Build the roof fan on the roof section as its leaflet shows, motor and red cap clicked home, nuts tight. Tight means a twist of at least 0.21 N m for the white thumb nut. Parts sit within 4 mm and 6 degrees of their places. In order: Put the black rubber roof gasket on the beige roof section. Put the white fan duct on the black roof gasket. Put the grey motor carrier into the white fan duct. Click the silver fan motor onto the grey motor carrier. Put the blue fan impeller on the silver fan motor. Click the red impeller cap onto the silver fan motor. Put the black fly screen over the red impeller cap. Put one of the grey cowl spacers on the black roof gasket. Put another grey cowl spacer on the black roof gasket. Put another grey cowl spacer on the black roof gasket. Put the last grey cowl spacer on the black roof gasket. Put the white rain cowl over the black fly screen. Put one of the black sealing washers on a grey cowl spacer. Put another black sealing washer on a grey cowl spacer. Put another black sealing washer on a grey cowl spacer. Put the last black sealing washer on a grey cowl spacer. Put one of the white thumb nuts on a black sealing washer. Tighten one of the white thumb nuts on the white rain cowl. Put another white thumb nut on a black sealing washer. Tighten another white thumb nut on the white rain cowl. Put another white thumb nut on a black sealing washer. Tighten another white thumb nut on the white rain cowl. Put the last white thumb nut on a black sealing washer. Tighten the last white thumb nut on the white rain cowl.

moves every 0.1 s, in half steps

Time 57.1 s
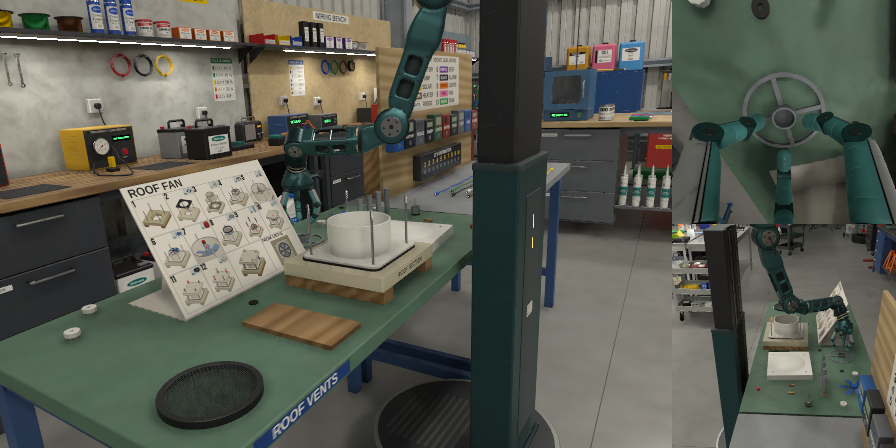C515 R465590608500600500518500402051t500466652i529517652m471517652e533524581

hold
R498518500
R498534500
R498542500
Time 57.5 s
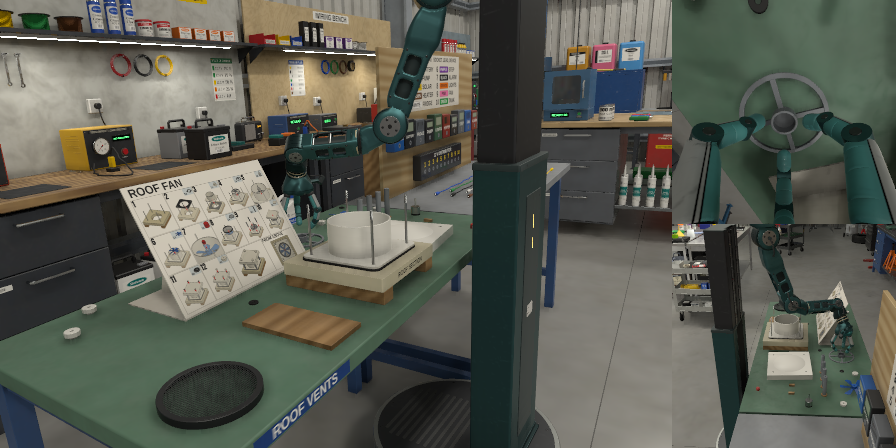C515 R465595608500600499518499402051t500466652i529517652m471517652e533524581

R498542500502500500500
R498538498
R500530498
R500516500
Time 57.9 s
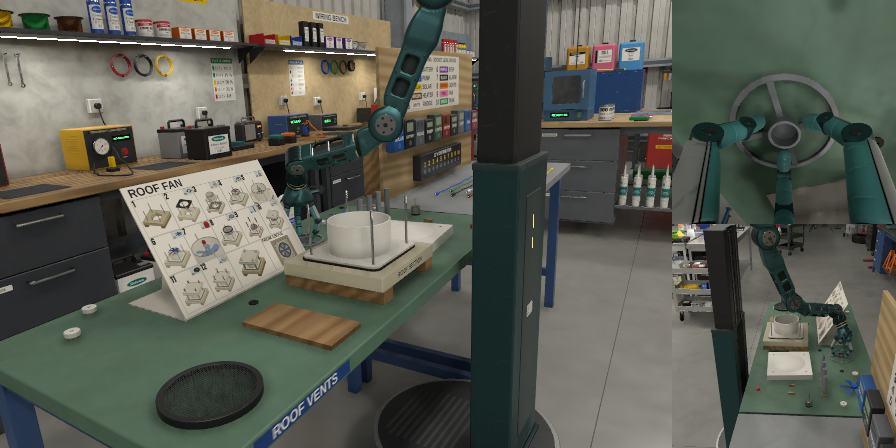C515 R465603608500600500518500402051t500466652i529517652m471517652e530523581

hold
hold
Rt500503500i498499500m502499500
Rt500508500i493496500m507496500
Rt500503500i499499500m501499500
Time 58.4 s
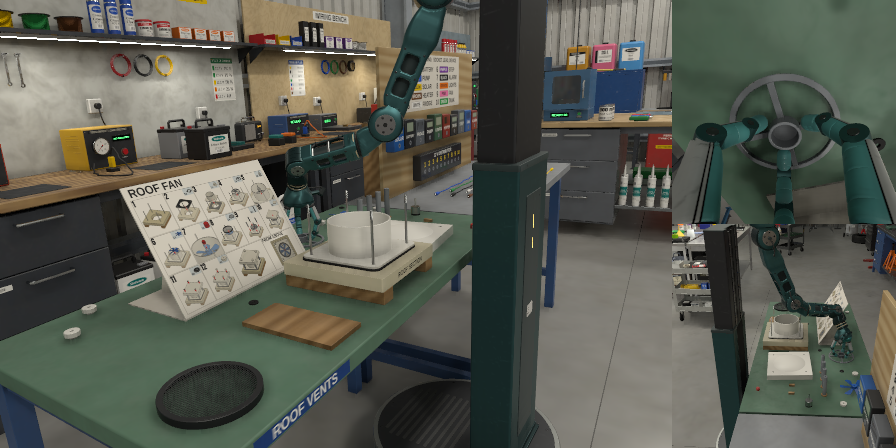C515 R465603608500600500518500402047t500469652i527516652m472516652e530523581

Rt500505498i493496498m507496498
Rt500511496i486492494m514492494
Rt500518493i478487490m522487490
hold
Rt500513495
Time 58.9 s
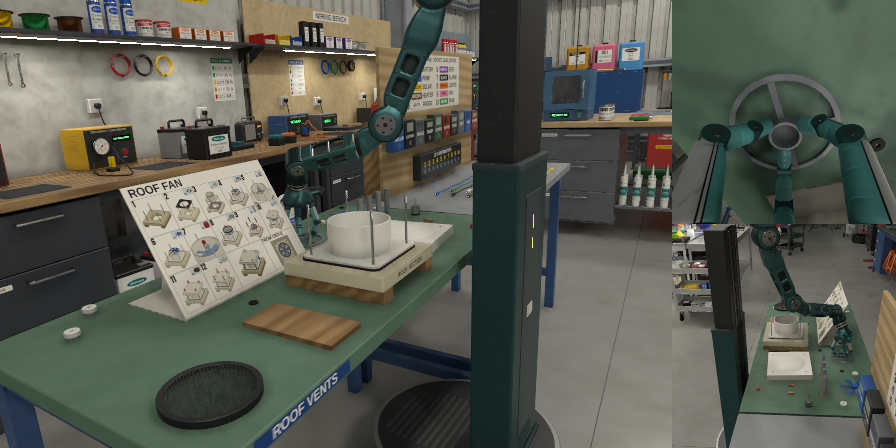C515 R465603608500600500518500402034t500476651i523513651m477513651e530523581

hold
Ri480489490
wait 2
R500480500
R500456498
R506434491500498500500
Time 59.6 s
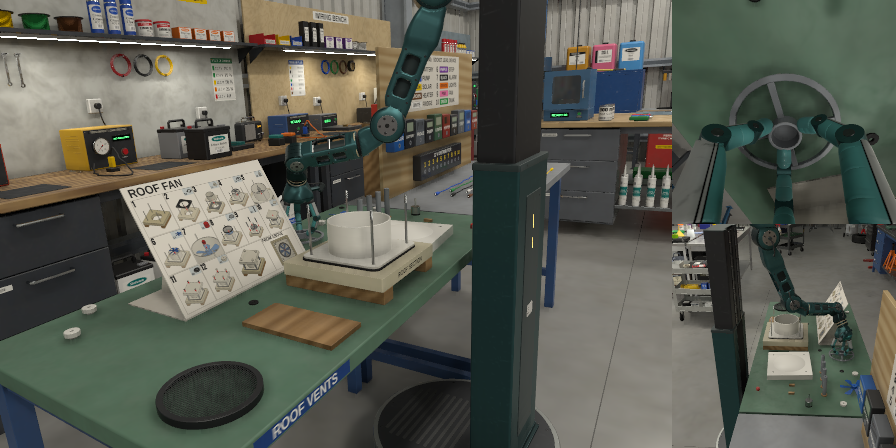C515 R465600608500600500518500402034t500476651i523513651m477513651e531523581

R511418482500494500500
R517408473500490500500
R521406465500486498500
R529412454498482498500
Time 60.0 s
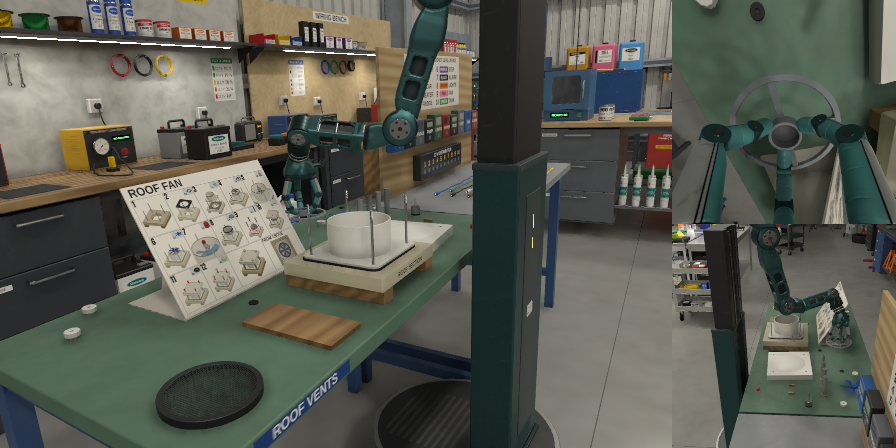C515 R468579602499600501525501403034t500476651i523513651m477513651e539526579

R536422446498478498500
R544430439500476498500
R548434436500472498500
R553436434498470500500
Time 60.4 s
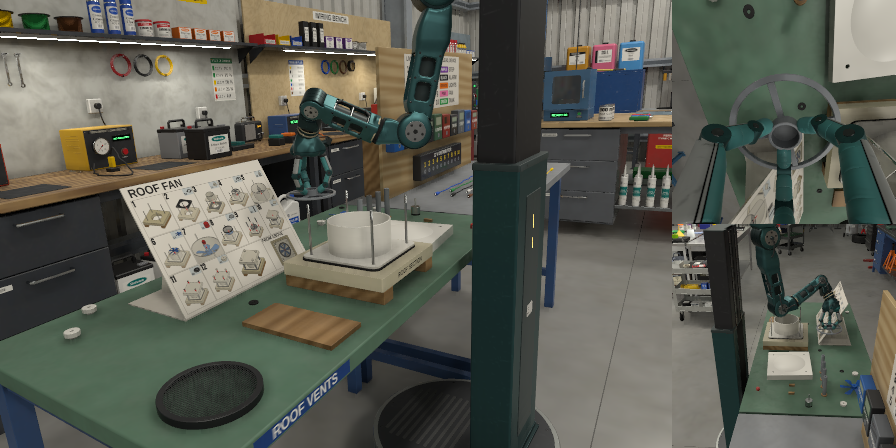C515 R477563590499600501542501409034t500476651i523513651m477513651e547528576

R554438439498470500500
R549446446498472498500i480490491m520490491
R543456455498474498500i480490491m520490491
R535472464498478498500i479490491m520490491
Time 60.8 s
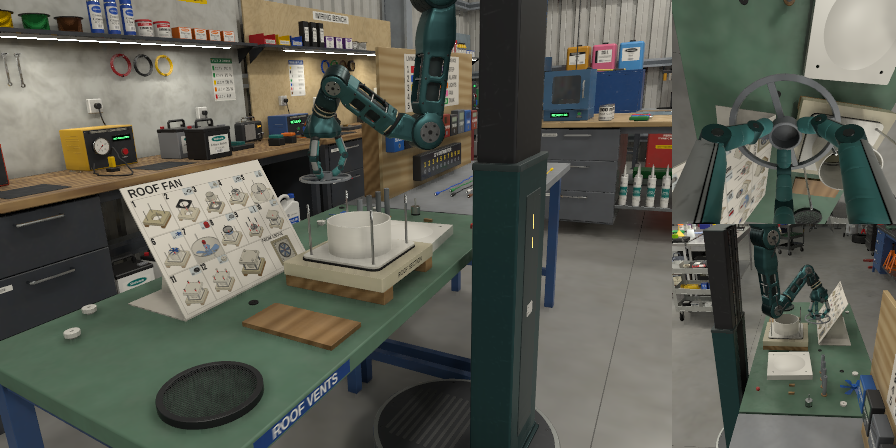C515 R488551578499600500560501420034t500476651i523513651m477513651e554528575

R528488469500480498500i479490490m520490491
R525496472500482498500i479490490m520490491
R525498474498484500500i479490490m520490491
R525500474498482500500i479490490m520490490
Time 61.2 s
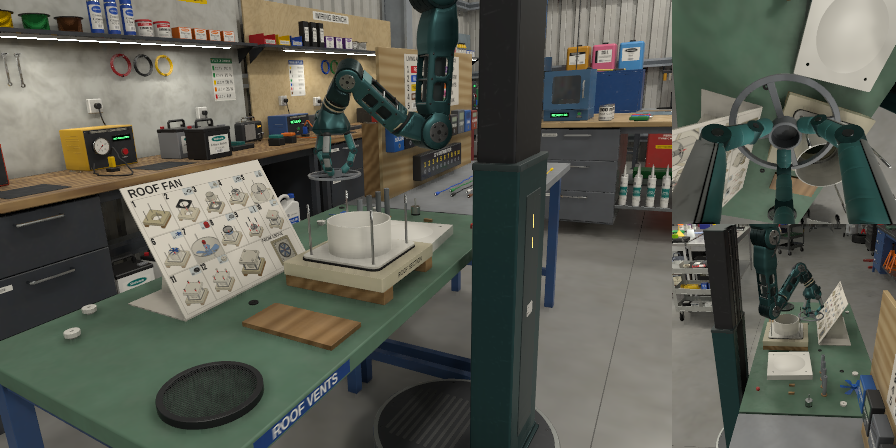C515 R494549571499600500571501429034t500476651i522513651m477513651e559529576

R525502474500480500500i479490490m521490490
R521500475500480500500i479490490m521490490
R518500477498482500500i479490490m521490490
R518500477498482500500i479490490m521490490
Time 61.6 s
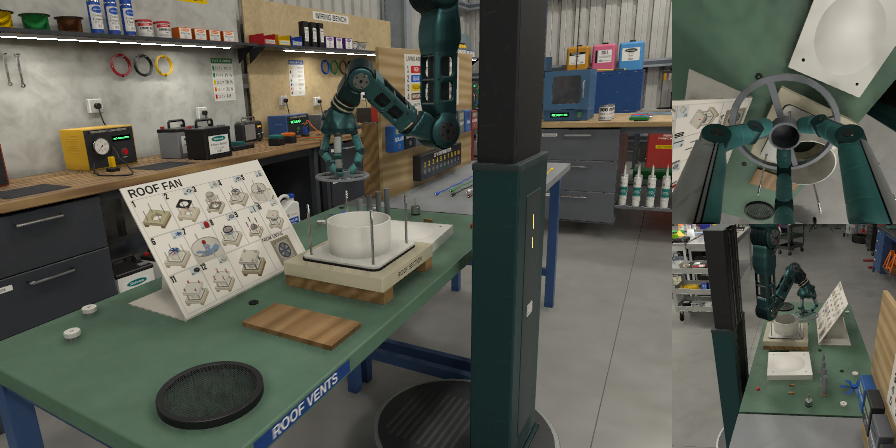C515 R498549566499600501579501439034t500476651i522513651m477513651e563529578

R518500477500482498500i479490490m521490490
R515500474500480498500i479490490m521491490
R515500472500478500500i479490490m521491490
R514500466498474500500i479490490m521491490
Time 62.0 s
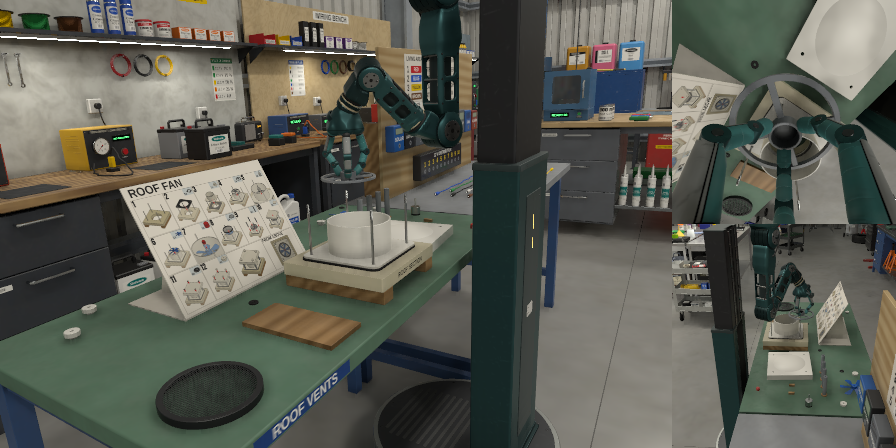C515 R503549560500600501589501454034t500476651i522513651m477513651e565529579

R513500462498472500500i479490490m521491490
R511500463500472500500i479490490m521491490
R508500467500476500500i479490490m521491490
R506500469498478500500i479490490m521491490
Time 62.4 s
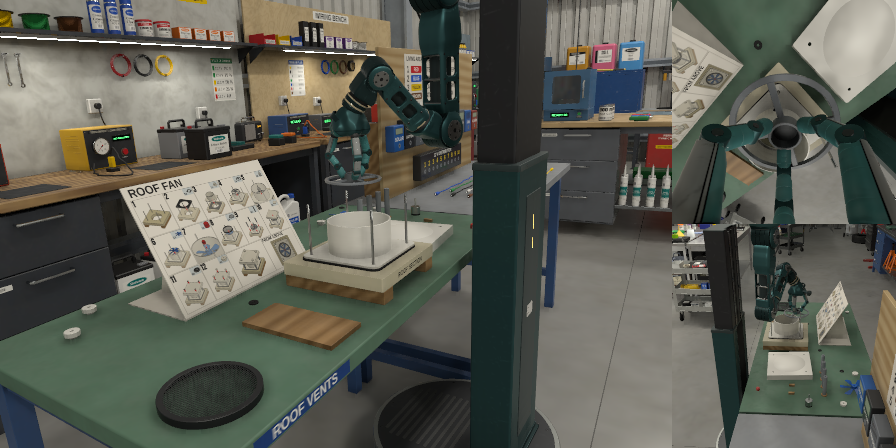C515 R505549552500600501596501473034t500476651i522513651m477513651e566529580

R502498468498478500500i479491490m521491490
R502498468500478500500i479491490m521491490
R502500466500478500500i479491490m521491490
R502500466498480500500i479491490m521491490
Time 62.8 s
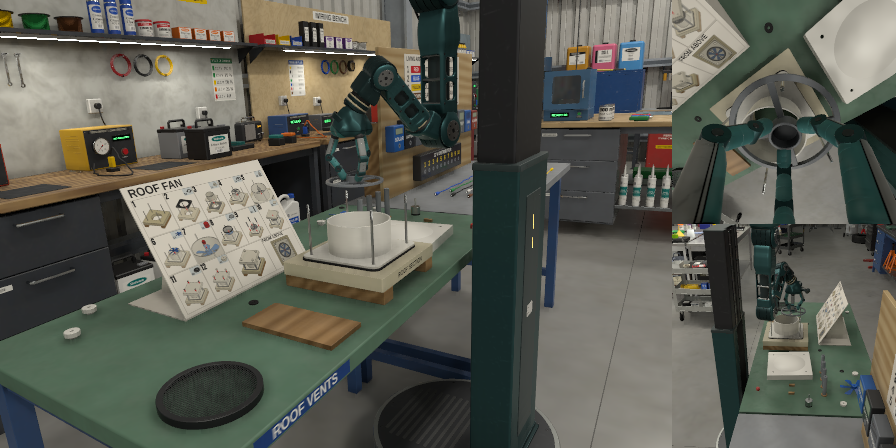C515 R506549545500600501599500489034t500476651i522513651m477513651e564529579

R500502465498480500500i479491490m521491490
R500508465500480500500i479491490m521491490
R501516470500482500500i479491490m521491490
R501524470498484500500i478491490m521491490
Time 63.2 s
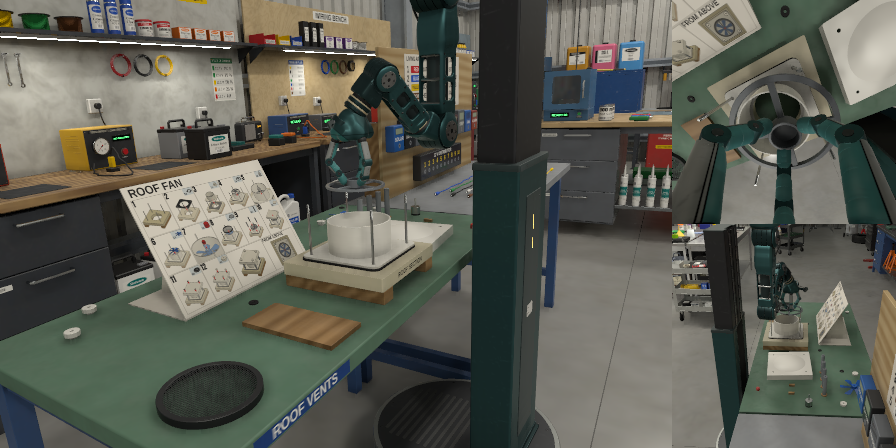C515 R506551537500600500600500504034t500476651i522513651m477513651e562529578

R504532468498484500500i478491490m521491490
R505540464500480500500i478491490m521491490
R505546464500480500500i478491490m521491490
R502544476498488500500i478491490m521492490
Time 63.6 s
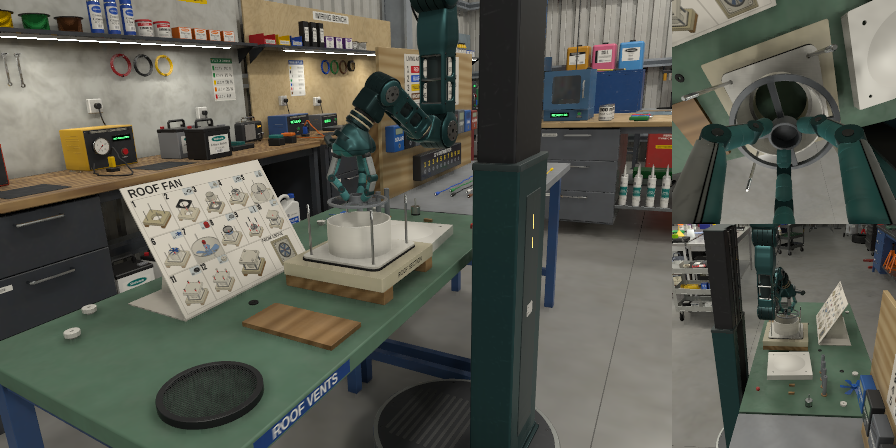C515 R506560530500600501598500518034t500476651i522513651m477513651e563529579

R502536490498496500500i478491489m521492490
R501520496i478491489m521492490
Ri478491490m521492490
Ri478491490m522492490
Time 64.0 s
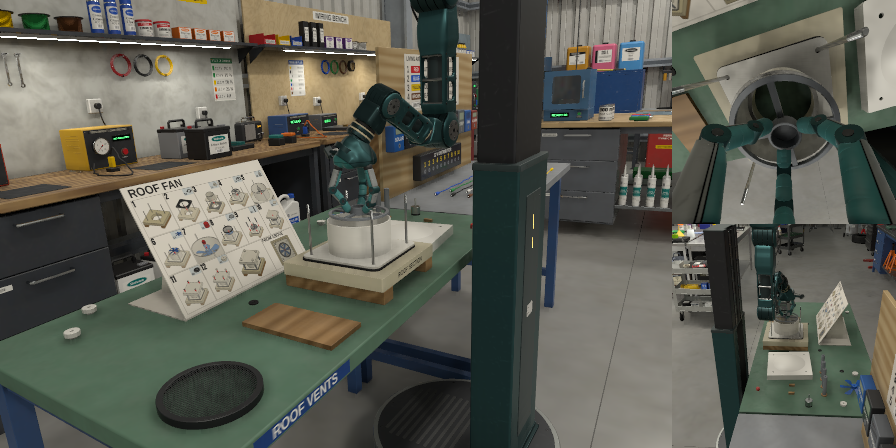C515 R507565528500600500598500520034t500476651i522513651m477513651e564529580

Ri478491490m522492490
R500500500i478491490m522492490
R498504498500498500500i478492490m522492490
R496508497i478492490m522492490
R498510498i478492490m522492490
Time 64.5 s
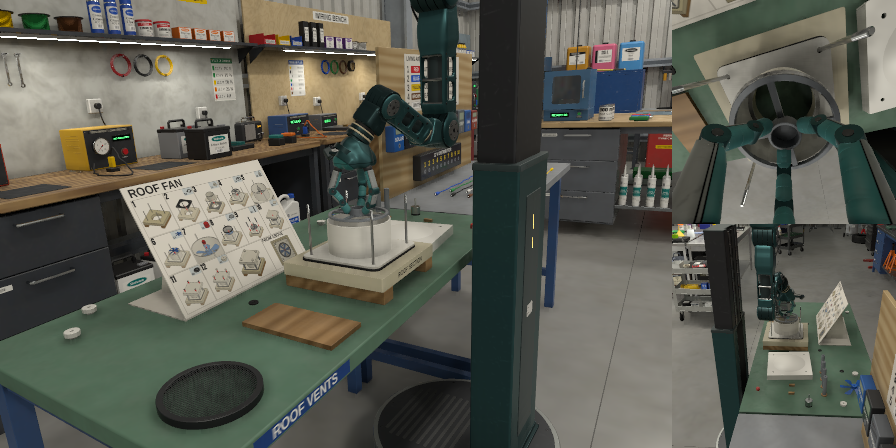C515 R506566528500600500598500521034t500476651i522513651m477513651e564529580

R500510498t500512495i478492490m522492490
R500510498i478492490m522492490
R500512500i478492490m522492490
R500512500502500500500i478492490m522492490
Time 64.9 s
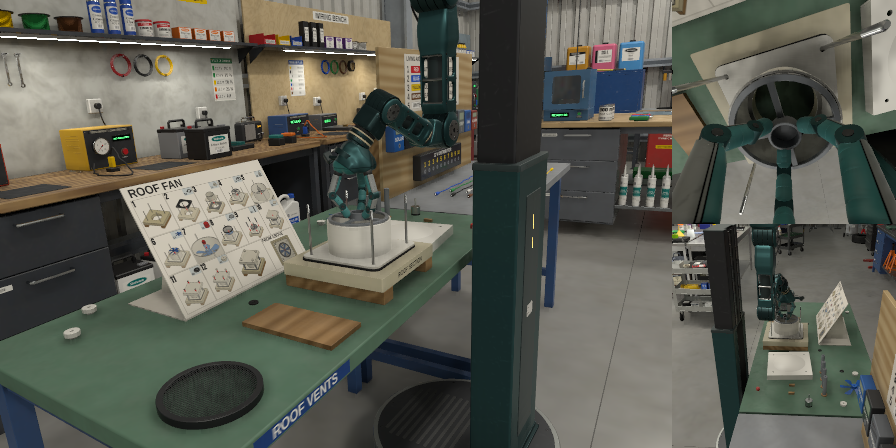C515 R506568527500600500598500521034t500476651i522513651m477513651e564529580

R500510500i478492490m522492490
R500510500i478492489m522492490
Ri478492489m522492490
R500502502i478492490m522492490
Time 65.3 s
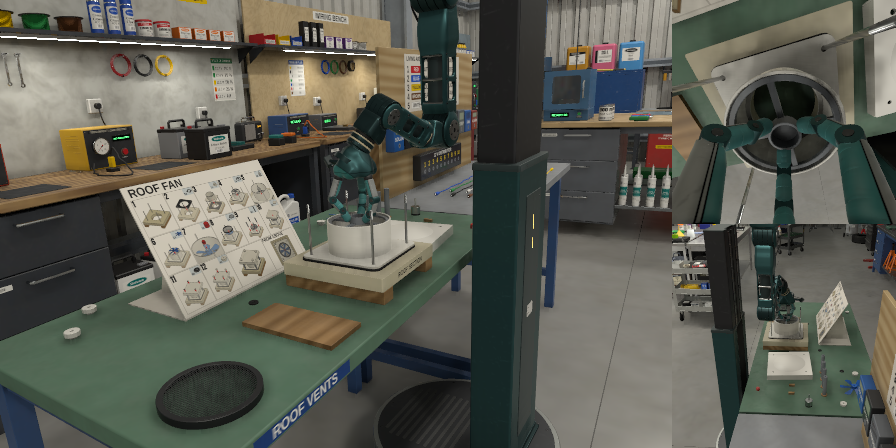C515 R506570527500600501598500521034t500476651i522513651m477513651e564529580

Ri478492490m522492490
R500500500i478492490m522492490
Ri478492490m522492490
R500512500i478492490m522492490
R500526500i478492490m522492490
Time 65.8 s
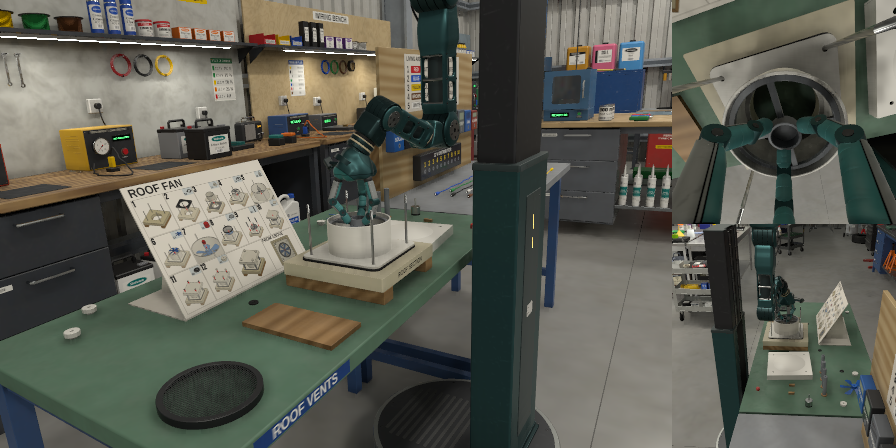C515 R506572527500600501598500521034t500476651i522513651m477513651e564529581

R500540500500500498500i478492489m522492489
R500548500i478492489m522492489
R500544500i478492489m522492489
R500536500i478492489m522492490
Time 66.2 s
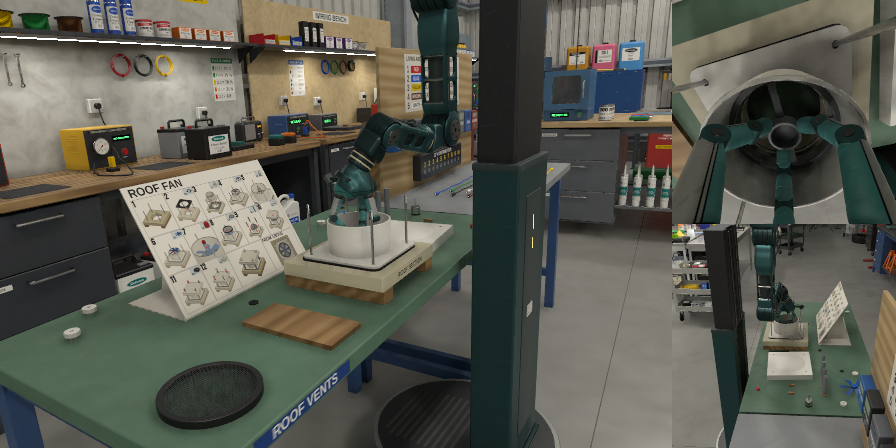C515 R506582527501600501598499521034t500476651i522513651m477513651e565529581

R500528498i478492489m522493490
R500520500t500510496i481493492m519493492
R500512500t500504498i492497497m508497497
R500504500498500500500t500499500i501500500m499500500
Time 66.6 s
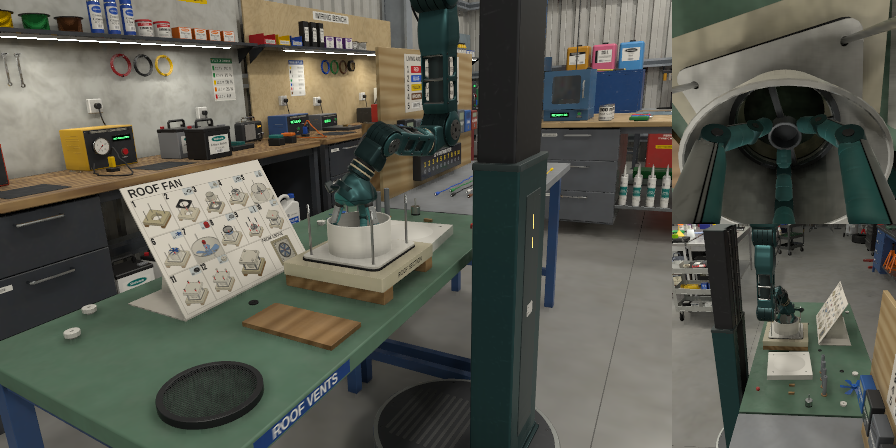C515 R506586527501600501598499521035t500475651i523513652m477513651e565529582

Rt500499500
Rt500498500i501501500m499501500
Rt500498500i501501500m499501500
Rt500497500i502501500m498501500
Rt500498500
R500500500m499500500
hold
hold
Rt500499500
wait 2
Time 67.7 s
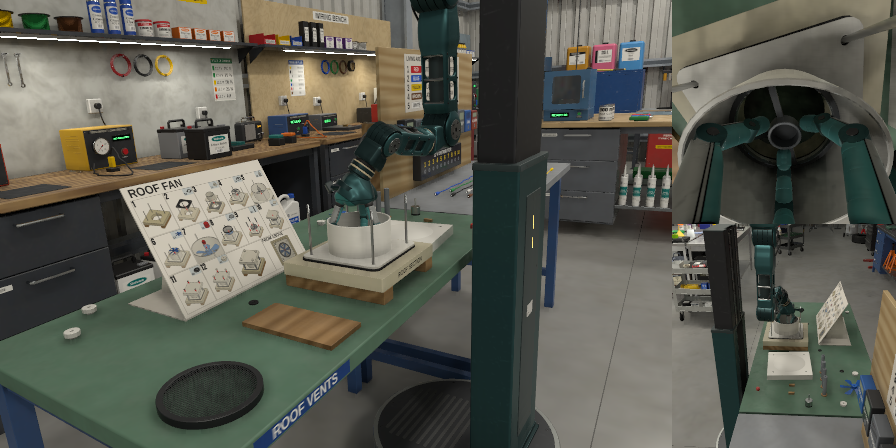C515 R506585527501600500598499521042t500472651i526515652m474515652e565529582

R500480500
R500454500
R498430500
R498416500t500498501i501500500m499500500
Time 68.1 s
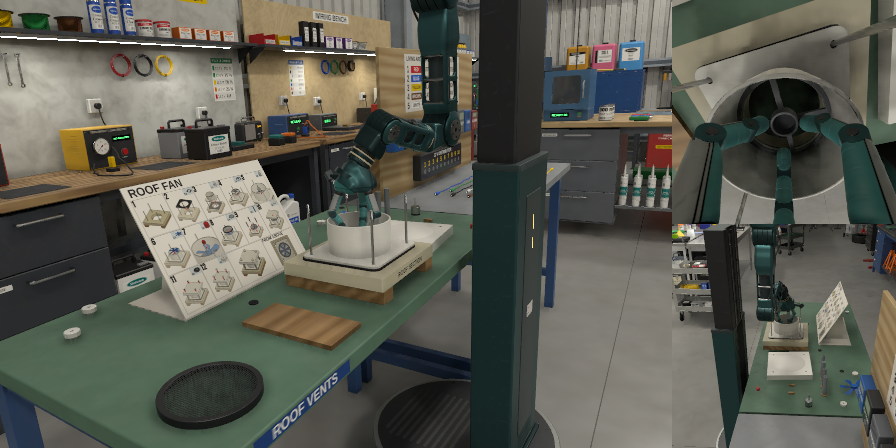C515 R506579527501600500598499521043t500471651i526515652m474515652e565529581

R500420502t500497501i501501500m499501500
R499432508
R494450519502508498500t500499501i500500501m499500501
R492466531502516498500
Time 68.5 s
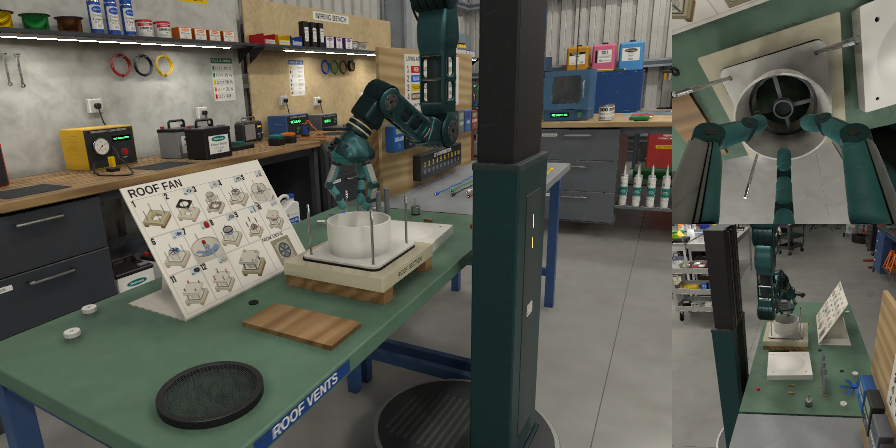C515 R506561529501600500598499519046t500468652i527516652m473516652e563529579

R491476539500520500500
R492480543500520500500
R491480549500522500500
R490478553502524500500
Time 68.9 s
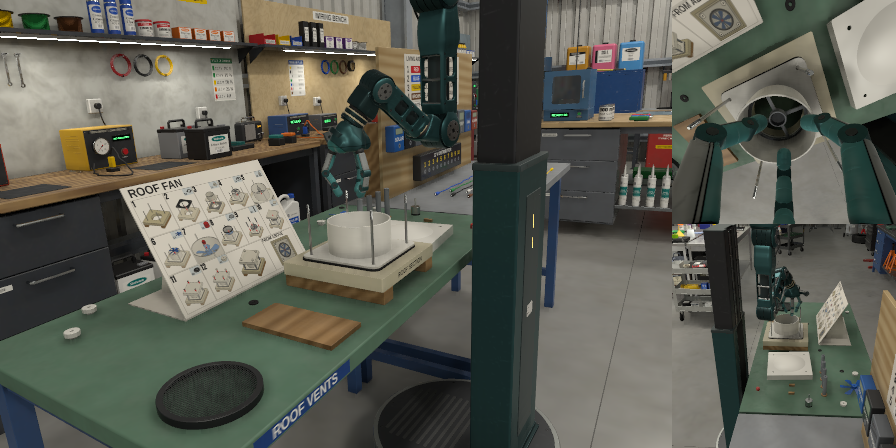C515 R504557537501600499600499505046t500469653i527515653m473516653e564529579

R491478549502524500500
R494482544502522500500
R496484544502522500500
R495484548500524500500
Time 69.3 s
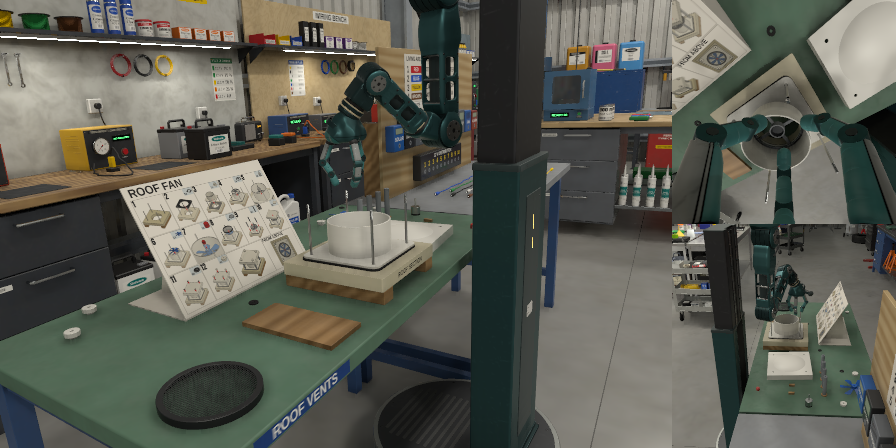C515 R502552549501600500599499485046t500469653i527515653m473516653e565529580

R496488544500522500500
R499492538502520500500
R498498544502524500500
R498502555500530500500
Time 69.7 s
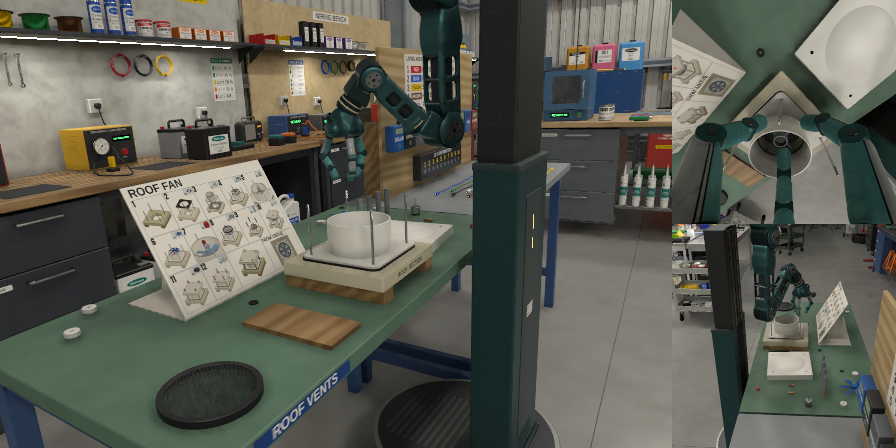C515 R502550559501600499595499468046t500469653i527515653m473516653e567529580

R501506561500532500500
R503508562502532500500
R504510556502530500500
R505512552502530500500
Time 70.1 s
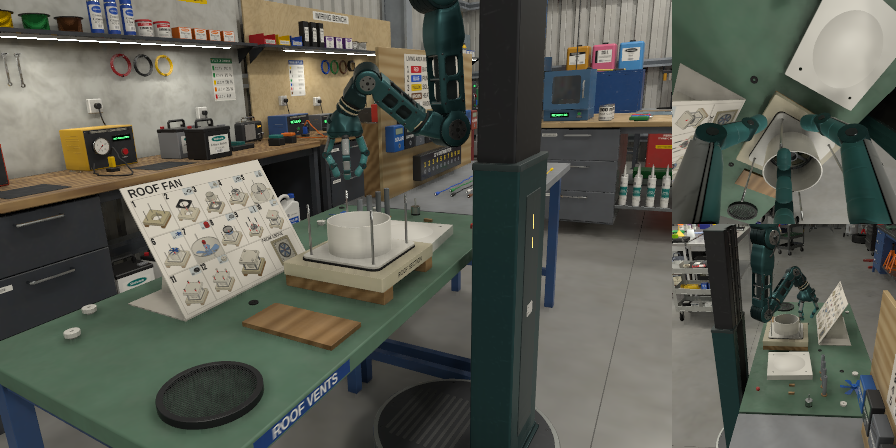C515 R502552572500600499584499446046t500469653i527515653m473516653e571528580

R506512556502532500500
R509512561502534498500
R511512563500536500500
R513514563500536500500
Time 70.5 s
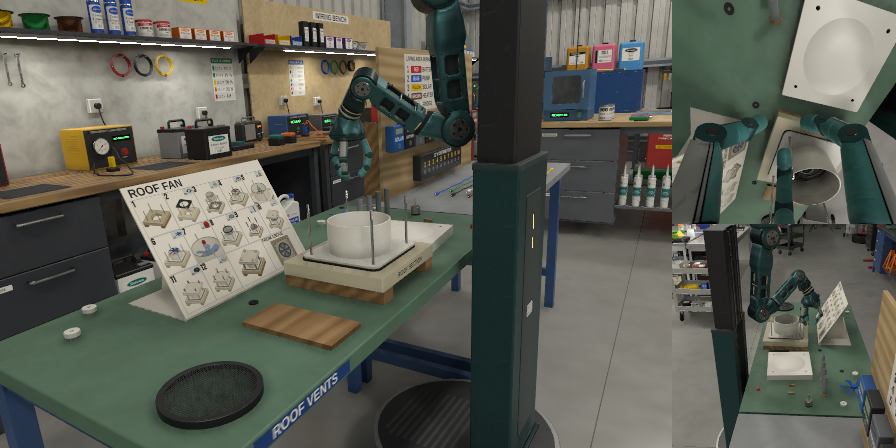C515 R504554583501600499570499429046t500469653i527515653m473516653e574528578

R515514564502536500500
R515512564502536500500
R515512560502536498500
R516512556502534498500
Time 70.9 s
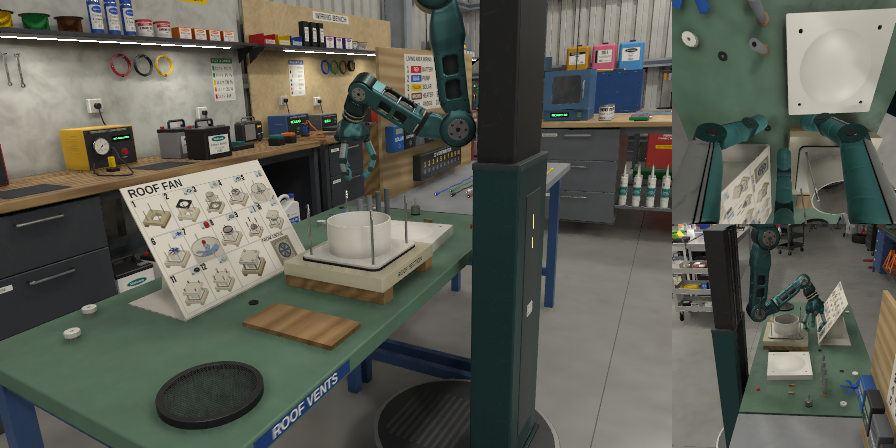C515 R508557599500600499545499411046t500469653i527515653m473516653e574528575

R517510552502530500500
R517508550502528500500
R518510548502528500500
R520510548502528500500
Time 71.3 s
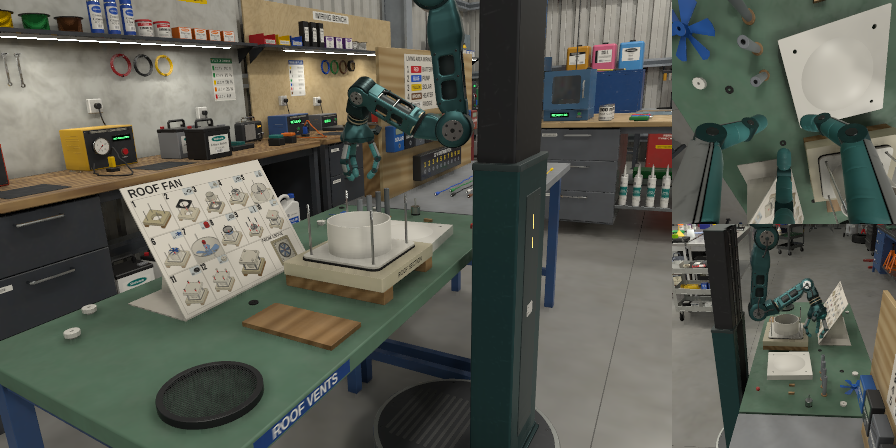C515 R511560610500600499523499403046t500469653i527515653m473516653e572528572

R520508544502526498500
R519508542502524498500
R520510544500524500500
R522510545500526500500
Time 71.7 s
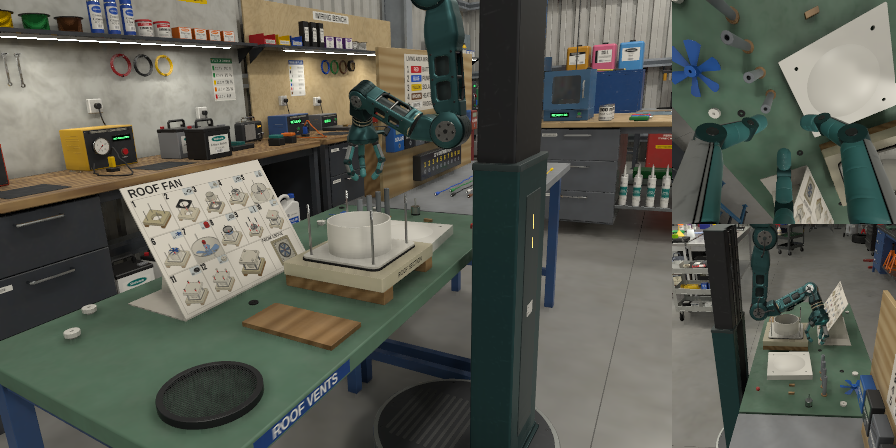C515 R516562620500600499504499400046t500469653i527515653m473516653e569528572

R523508543502524500500
R521508540502522498500
R523510541500524498500
R527510544500524500500
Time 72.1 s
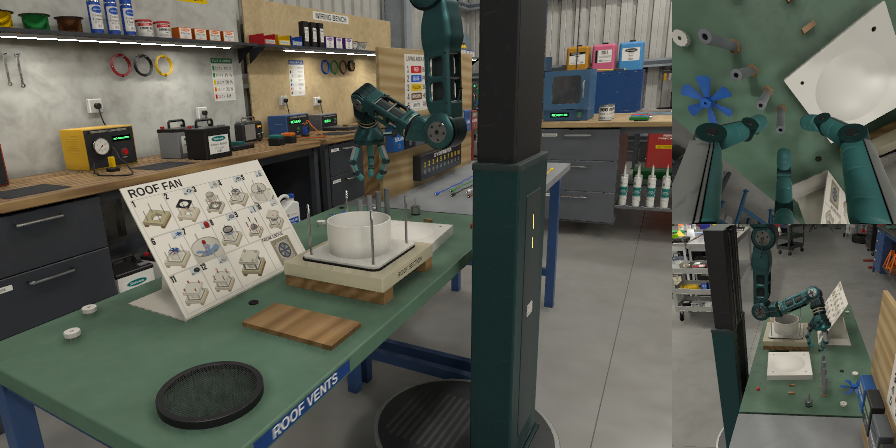C515 R521564630500600499485499401046t500469653i527515653m473516653e566529573

R527510542502522500500
R527510540502522498500
R529510540500522498500
R531508542500524500500
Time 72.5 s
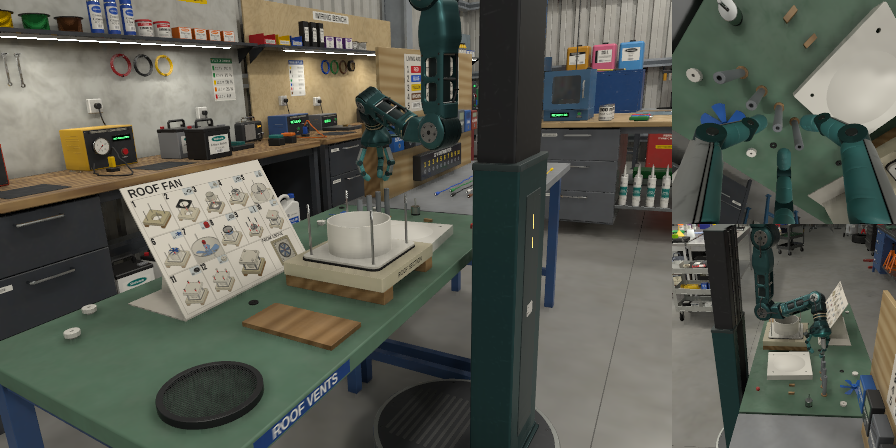C515 R527566639500600499469499405046t500469653i527515653m473516653e563529575

R531510542502522500500
R531510540502520498500
R534510539500522498500
R536510539500522498500
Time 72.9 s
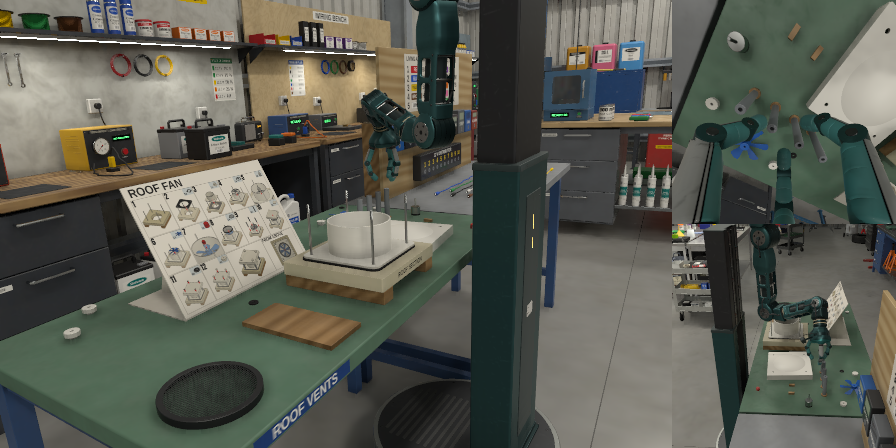C515 R534569648500600499453499412046t500469653i527515653m473516653e560529579

R538510539502522500500
R539512540502522500500
R538512537500520498500
R537514533500518498500
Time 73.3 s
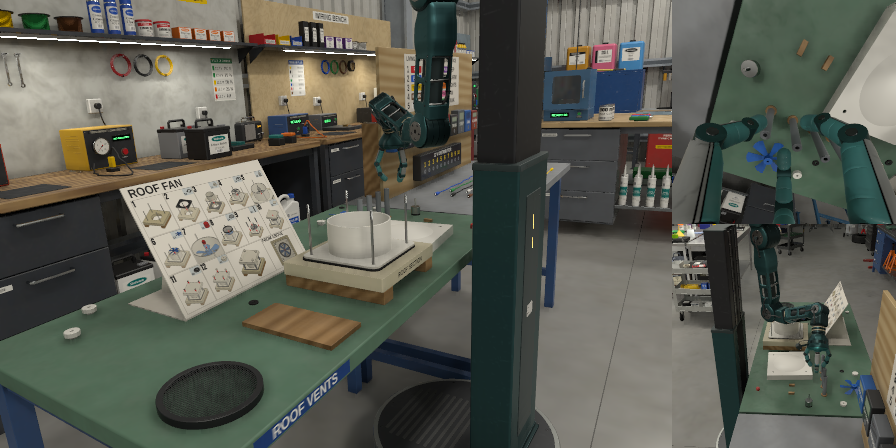C515 R543571656500600499439499421046t500469653i527515653m473516653e558528584

R542522536502520500500
R551530542500524500500
R557540543500526498500
R558546541502526498500
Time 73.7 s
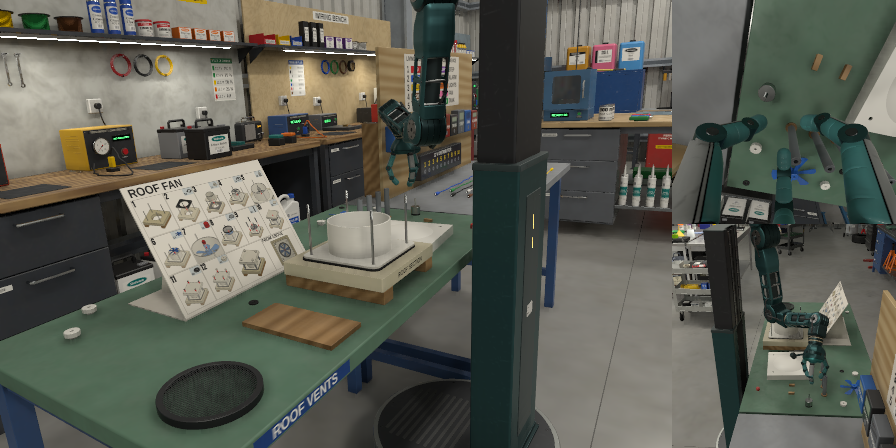C515 R554578665500600499426499432046t500469653i527515653m473516653e558528590

R543540530502518498500
R527528519500512498500
R513514508
hold
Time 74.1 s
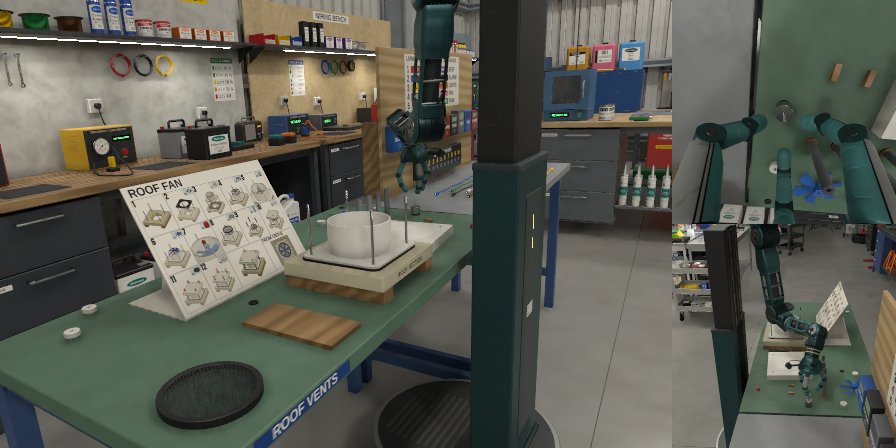C515 R561584670500600499420499440046t500469653i527515653m473516653e558527595

hold
R498516498502500500500
R500532498
R500536498502500500500
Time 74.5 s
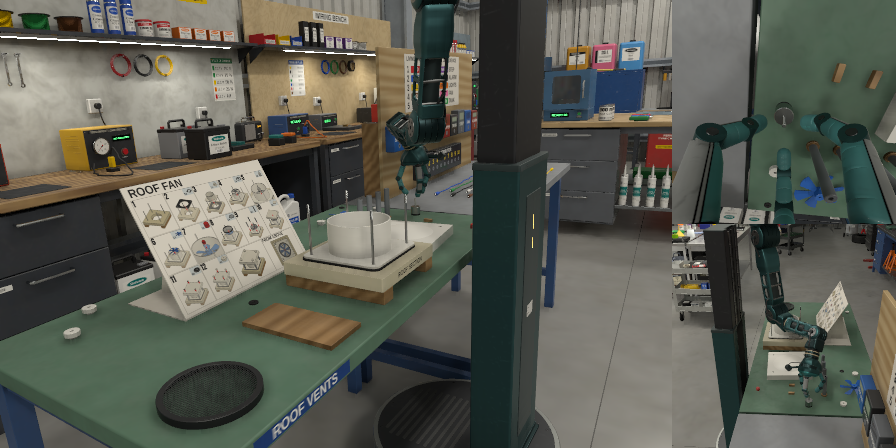C515 R561588670500600500420500440046t500469653i527515653m473516653e558527594

R500536500
R500538500
R500538500
R500534500
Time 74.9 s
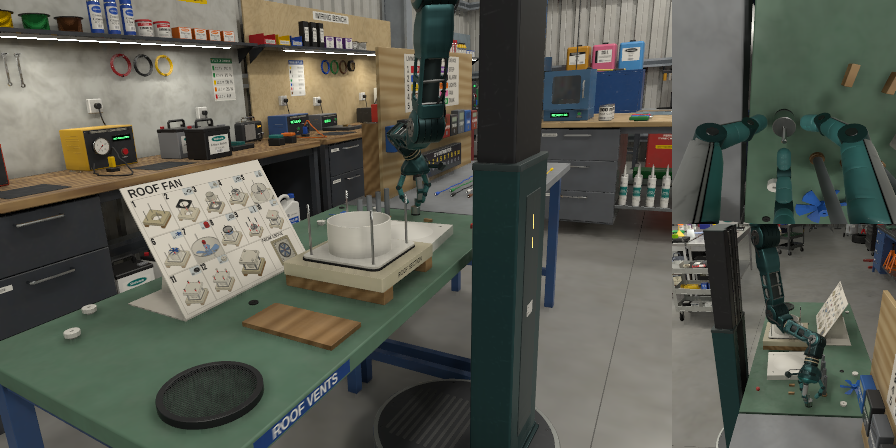C515 R561596670500600501420500440046t500469653i527515653m473516653e558527595

R500528500
R500516500
hold
hold
Rt500503500i497498500m503498500
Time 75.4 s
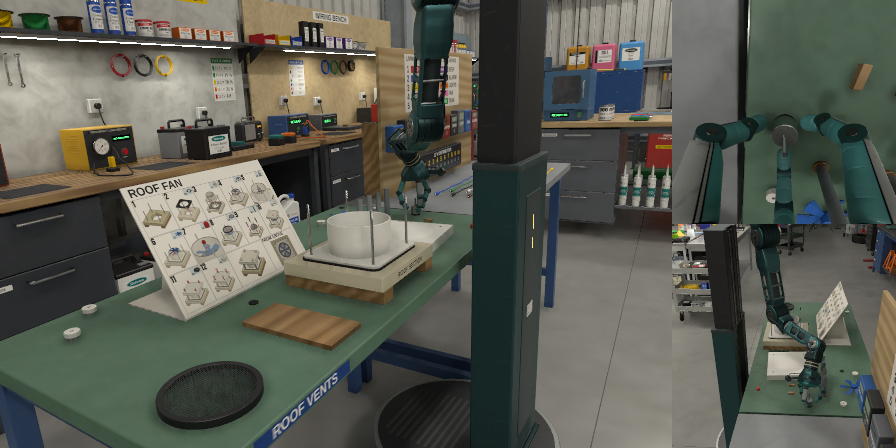C515 R561600670500600501420500440046t500469653i527515653m473516653e558527596

Rt500509500i492495500m508496500
Rt500507500i495497500m505497500
Rt500508497i490494496m510494496
Rt500502500i498499500m502499500
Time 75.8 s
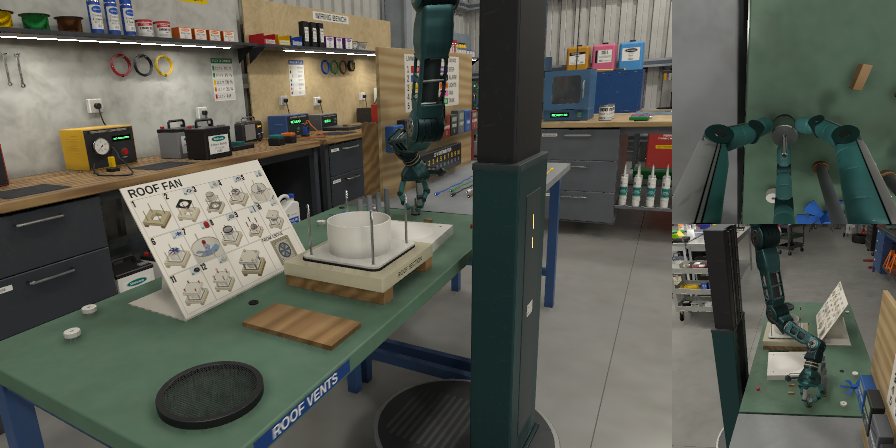C515 R561600670500600501420500440031t500477652i520512652m479512652e558527596

Rt500504500
Rt500508497i489494495m511494495
Rt500518491i476486486m523487486
Rt500523487i470482479m530483480
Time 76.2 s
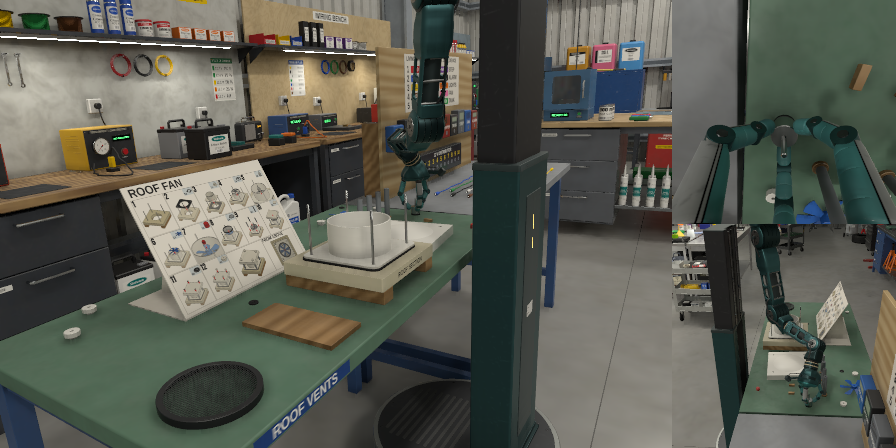C515 R561600670500600501420500440026t500479651i518510652m481511651e558527596

hold
hold
R498478500
R496456499
R485434495500494500500
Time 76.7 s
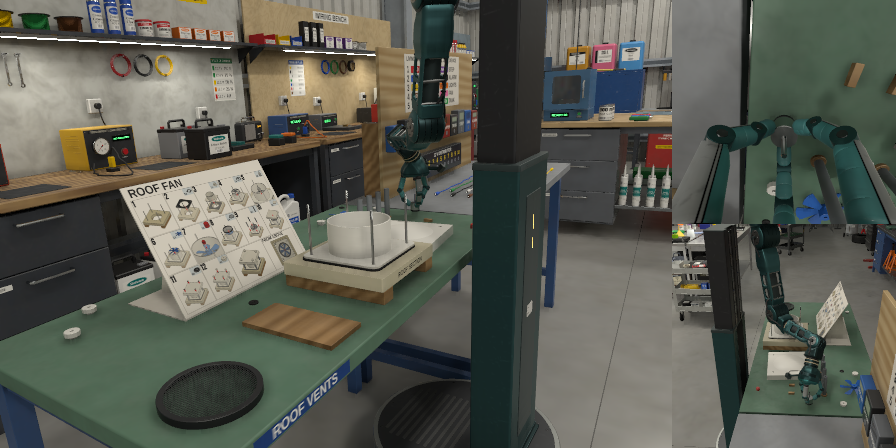C515 R561597670500600501420500440025t500480651i518510651m481511651e558527594

R472420489500490500500
R458414484500486500500
R447414480498482500500
R434426472498476500500
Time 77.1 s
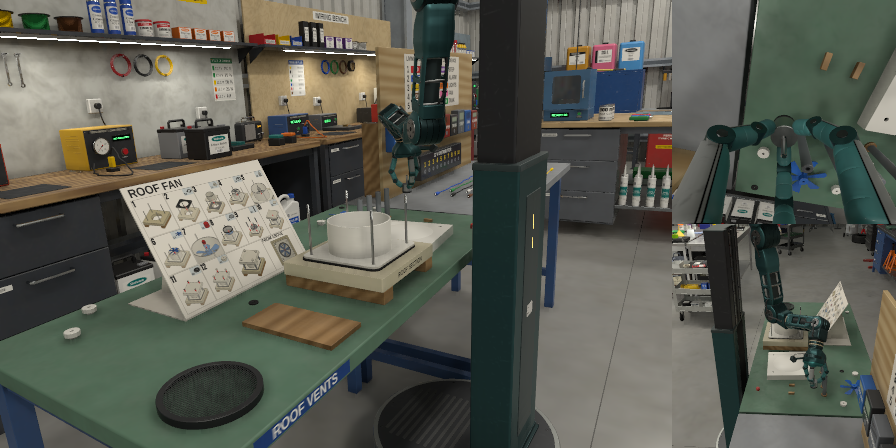C515 R552577666500600501426501432025t500480651i518510651m481511651e557527591

R425440464498472502500
R418458457498468502500
R418472450500466500500
R426482450500470500500
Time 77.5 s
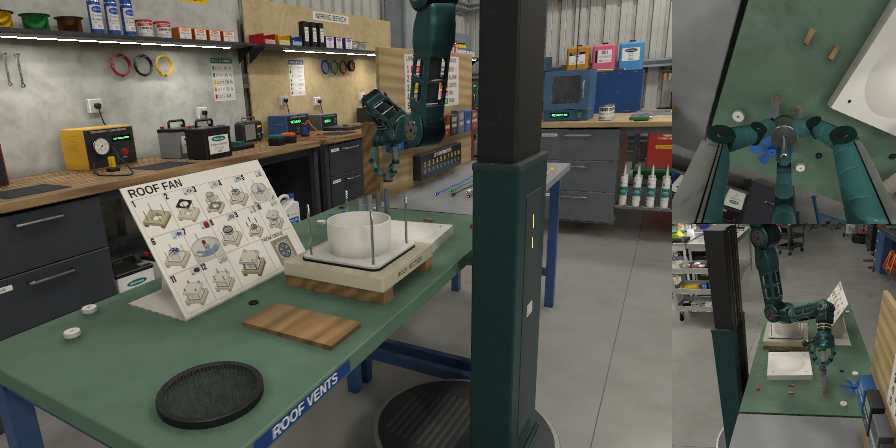C515 R537568659500600501441501419025t500480651i518510651m481511651e556528587

R437486454498474502500
R445488455498474502500
R451490456500474502500
R455492457500476502500
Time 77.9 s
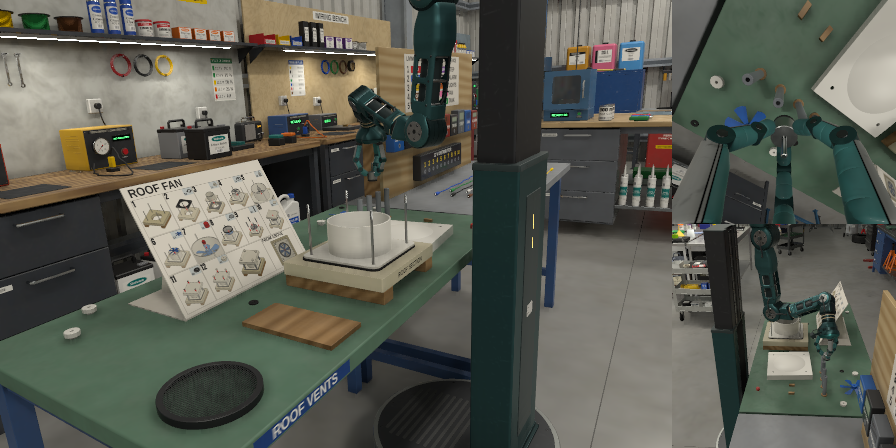C515 R522564647500600501462501408025t500480651i518510651m481511651e556528583

R459490458498478500500
R458488454498476500500
R457488447500474502500
R461490448500476502500
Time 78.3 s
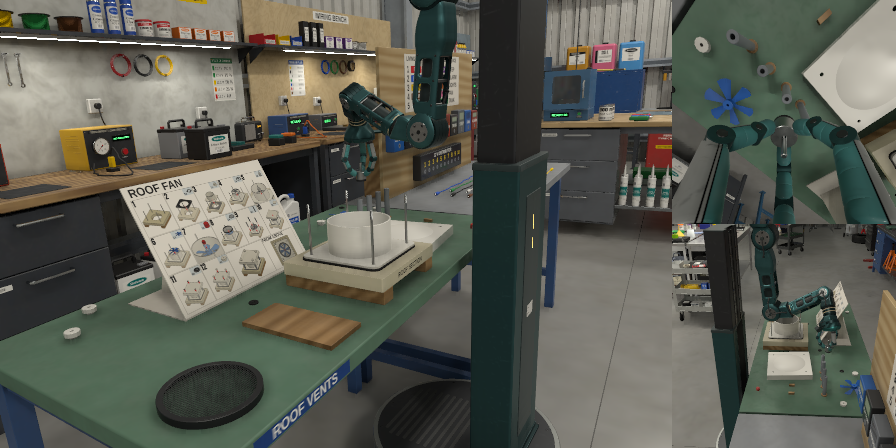C515 R512562637500600501479501402025t500480651i518510651m481511651e557529580

R466490451498478500500
R469490450498476500500
R469488448500474502500
R470488444500474502500
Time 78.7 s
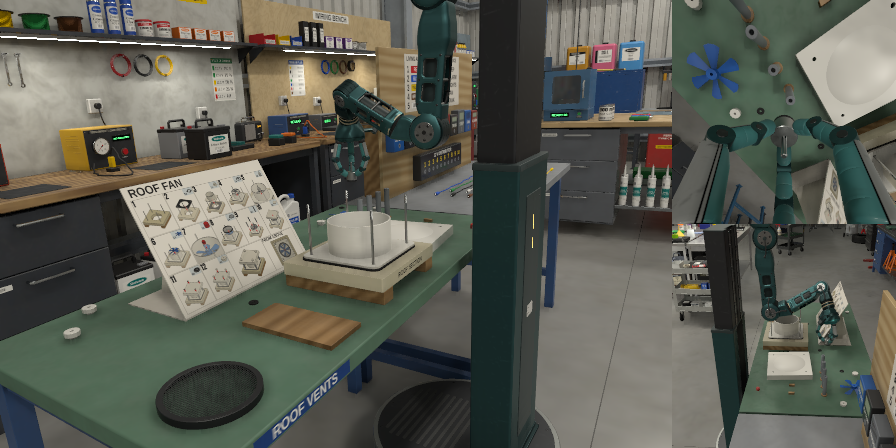C515 R505560625500600501498501400025t500480651i518510651m481511651e558529578

R470488442498474500500
R472488442498474500500
R474488444500474502500
R478488441498472500500
